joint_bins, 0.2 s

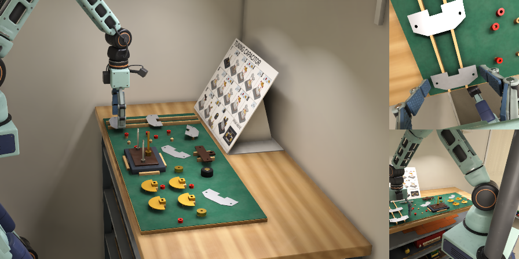R joints -23 36 -8 106 7 39 24, 488 139 40, -1 0 -100, -22 -98 1, 116. Torso joints 377. Base. Camera -244 -1776 851, 44 81 -38, 89 -46 3

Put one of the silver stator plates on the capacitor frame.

129 132 129 128 129 124 127 214 128 128 128 128
